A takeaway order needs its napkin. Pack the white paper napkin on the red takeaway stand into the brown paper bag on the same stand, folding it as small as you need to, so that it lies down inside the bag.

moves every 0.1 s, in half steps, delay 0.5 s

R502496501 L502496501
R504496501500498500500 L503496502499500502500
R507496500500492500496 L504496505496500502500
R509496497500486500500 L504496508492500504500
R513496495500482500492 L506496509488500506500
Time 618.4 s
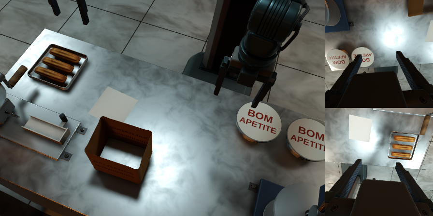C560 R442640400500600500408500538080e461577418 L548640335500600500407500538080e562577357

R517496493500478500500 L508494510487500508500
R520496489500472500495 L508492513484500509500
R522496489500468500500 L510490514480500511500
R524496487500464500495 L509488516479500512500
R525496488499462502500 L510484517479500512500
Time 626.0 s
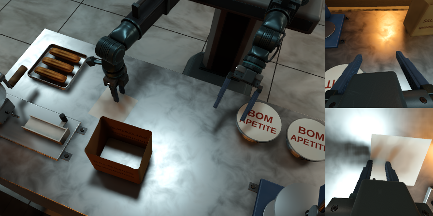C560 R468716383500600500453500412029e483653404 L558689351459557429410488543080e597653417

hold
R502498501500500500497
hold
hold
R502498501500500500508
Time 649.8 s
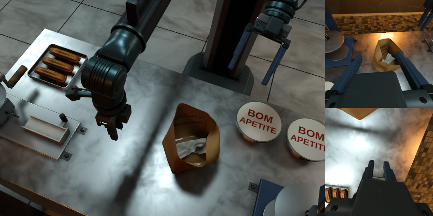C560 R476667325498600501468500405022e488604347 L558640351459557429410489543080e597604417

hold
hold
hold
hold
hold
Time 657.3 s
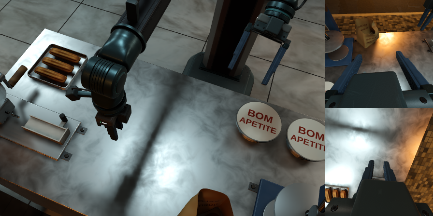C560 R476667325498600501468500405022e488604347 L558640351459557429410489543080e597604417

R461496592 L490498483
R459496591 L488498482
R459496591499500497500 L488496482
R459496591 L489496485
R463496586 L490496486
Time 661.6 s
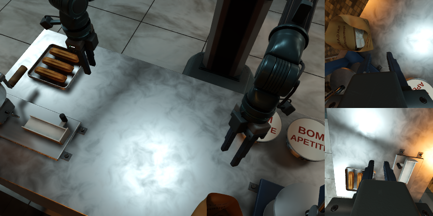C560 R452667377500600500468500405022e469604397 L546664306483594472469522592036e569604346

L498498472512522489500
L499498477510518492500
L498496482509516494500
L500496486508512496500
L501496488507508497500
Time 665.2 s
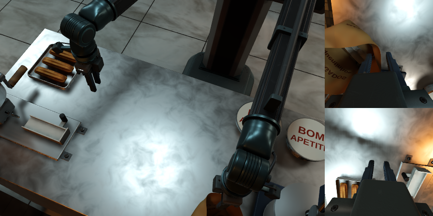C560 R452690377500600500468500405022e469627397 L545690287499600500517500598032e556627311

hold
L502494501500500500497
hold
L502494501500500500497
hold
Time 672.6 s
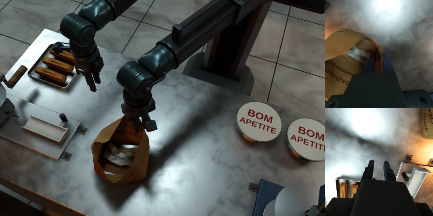C560 R452690377500600500468500405022e469627397 L490690339501600500587500550024e509627357

hold
hold
hold
hold
hold
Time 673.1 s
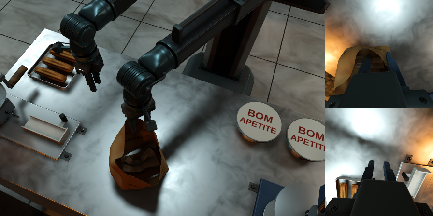C560 R452690377500600500468500405022e469627397 L490690339501600500587500550032e509627357

hold
hold
hold
hold
hold
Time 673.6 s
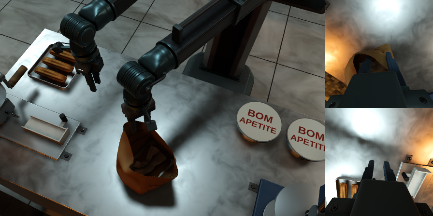C560 R452690377500600500468500405022e469627397 L490690339501600500587500550032e509627357

hold
hold
hold
hold
hold
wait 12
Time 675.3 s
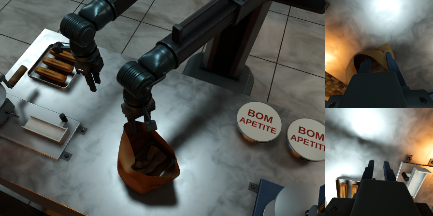C560 R452690377500600500468500405022e469627397 L490690339501600500587500550032e509627357

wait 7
L503494502500500500497
hold
hold
hold
hold
L502494501499500502497
hold
L502494501500500500497
hold
L502496501500500500497
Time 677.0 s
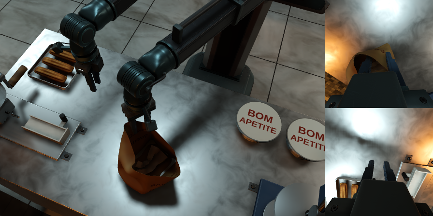C560 R452690377500600500468500405022e469627397 L490690339501600500587500550029e509627357

hold
L502494501500500500497
hold
L502494501500500500497
hold
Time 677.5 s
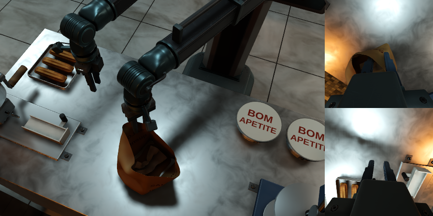C560 R452690377500600500468500405022e469627397 L490690339500600499587500550023e509627357

L503494502502500501497
hold
L502494501500500500497
hold
L502494501499500502497
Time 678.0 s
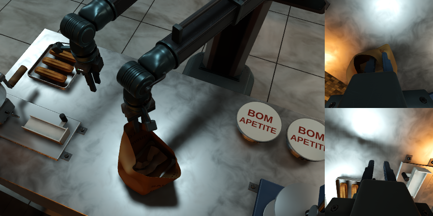C560 R452690377500600500468500405022e469627397 L490690339501600499587500550014e509627357

hold
L503494502500500500500
hold
hold
hold
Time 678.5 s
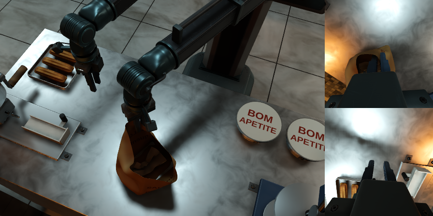C560 R452690377500600500468500405022e469627397 L490690339500600500587500550006e509627357

hold
hold
hold
hold
hold
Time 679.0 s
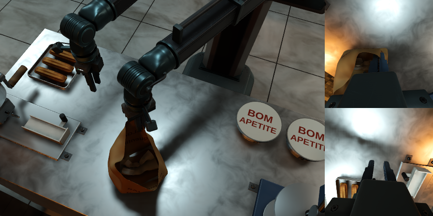C560 R452690377500600500468500405022e469627397 L490690339500600500587500550001e509627357

hold
hold
hold
hold
hold
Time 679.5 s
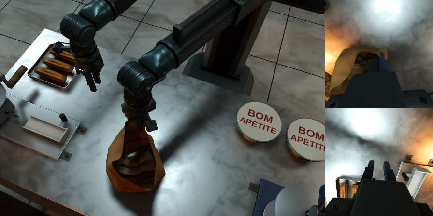C560 R452690377500600500468500405022e469627397 L490690339500600500587500550001e509627357

hold
hold
hold
hold
hold
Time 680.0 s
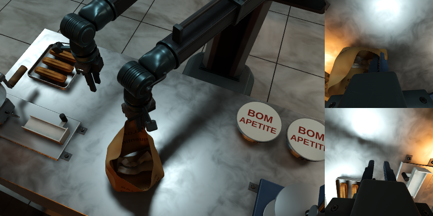C560 R452690377500600500468500405022e469627397 L490690339500600500587500550001e509627357

hold
hold
hold
hold
hold
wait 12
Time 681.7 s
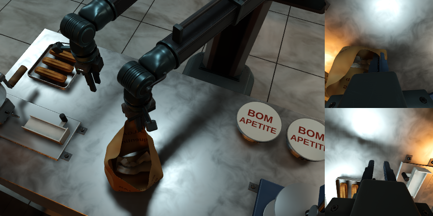C560 R452690377500600500468500405022e469627397 L490690339500600500587500550001e509627357

hold
R503488502e500492500 L502488501e498492499
R503472502e500476500 L502472501e498476499
R502454501e498462499 L502454501e498462499
R502446501e498454499 L502446501e498454499
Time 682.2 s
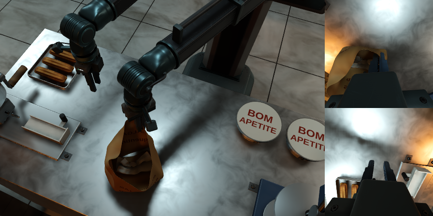C560 R452690377500600500468500405022e469627397 L490690339500600500587500550001e509627357

R502446501e498454499 L502446501e498454499
R502454501e500460500 L502454501e501460498
R502472501e500476500 L503472502e501476498
hold
hold
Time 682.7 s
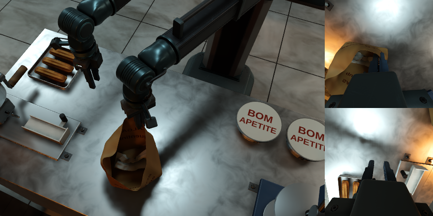C560 R452685377500600500468500405022e469623397 L490685339500600500587500550001e509623357

hold
hold
hold
hold
L503496499500504500500
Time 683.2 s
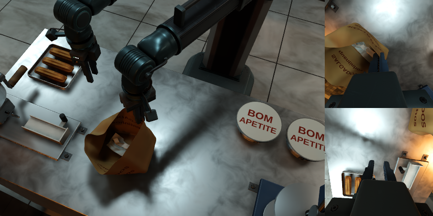C560 R452678377500600500468500405022e469615397 L490678339500600500587500550001e509615357

L503494499500510500500
L504494501500518500500
L504494501500522500500
L507494500500526500500
L506496499499530502500
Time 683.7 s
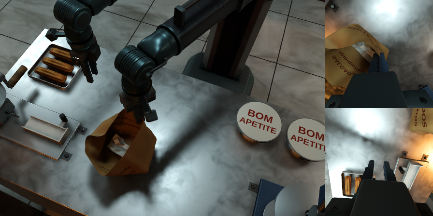C560 R452678377500600500468500405022e469615397 L490678339500600500587500550001e509615357

L506496499499532502500
L507494500500532500500
L507496500500532500500
L507496500500532500500
L506494499500532500500
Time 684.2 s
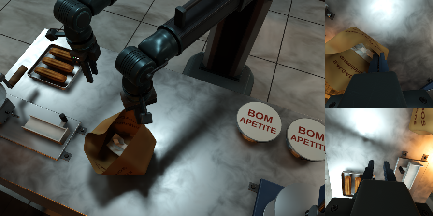C560 R452678377500600500468500405022e469615397 L491678339500600500595500533001e509615357

L506494499500532500500
L506496499500528500500
L507496500500524500500
L504494501500520500500
L504494501500514500500
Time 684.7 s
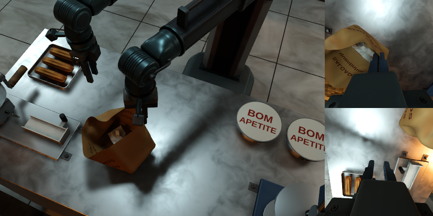C560 R452678377500600500468500405022e469615397 L492678338500600500600500504001e511615357

hold
hold
hold
hold
hold
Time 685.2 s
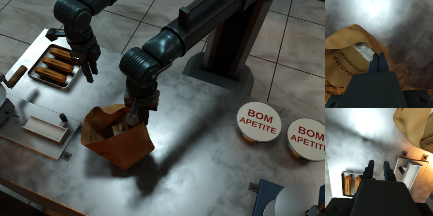C560 R452678377500600500468500405022e469615397 L493678338500600500598500481001e511615356

hold
hold
hold
hold
hold
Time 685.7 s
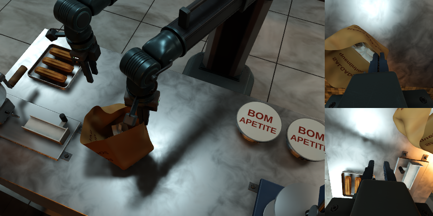C560 R452678377500600500468500405022e469615397 L493678338500600500598500480001e512615356

L502496501500496500500
L502496501499490502500
L502496501499484502500
L502494501500478500500
L500496500500474500500
L500496500500474500500
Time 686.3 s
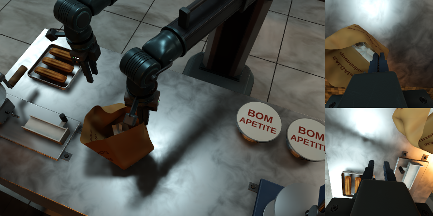C560 R452678377500600500468500405022e469615397 L493678338500600500598500480001e512615356

L503496499500474500500
L503494499500472500500
L503496499500472500500
L502496501500476500500
L502496501500482500500
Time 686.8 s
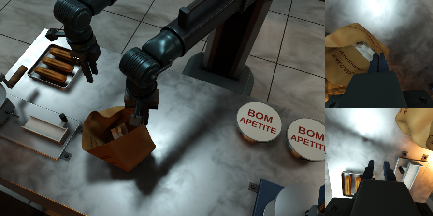C560 R452678377500600500468500405022e469615397 L493678338500600500600500498001e511615356

L502494501499486502500
hold
L502494501500498500500
hold
hold
